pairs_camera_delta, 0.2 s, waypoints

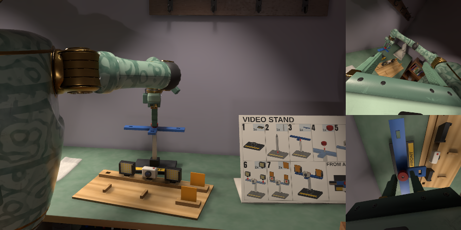R -72 27 1491, -1 96 27, 0 27 -96, 35. L -607 -195 1202, 97 4 22, 23 -13 -97, 110. Camera 626, 1 -96 -27

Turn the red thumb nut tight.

R: position x=+0 y=-1 z=+0 rotation rx=+0.1 ry=-26.5 rz=-7.4 | L: position x=+0 y=+0 z=+0
